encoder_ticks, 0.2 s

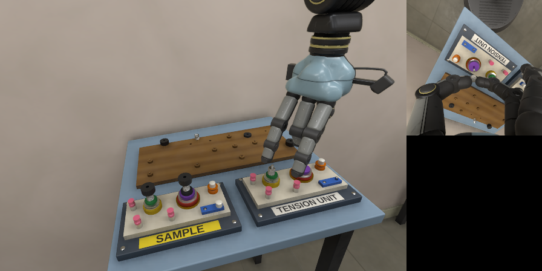R joints 52 15 22 133 -5 34 -115, 447 -223 121, 2 5 -100, 2 100 5, 6, tips 0 -17 158, 30 105 170, 0 12 161, -30 106 170. Torso joints 523. Base. Camera 307 201 382, 64 -59 -50, -71 -70 -8
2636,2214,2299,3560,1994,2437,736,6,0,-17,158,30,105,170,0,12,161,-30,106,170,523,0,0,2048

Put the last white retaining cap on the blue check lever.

2690,2200,2294,3601,1989,2421,634,0,0,-14,156,30,105,171,0,8,158,-30,105,171,523,0,0,2048
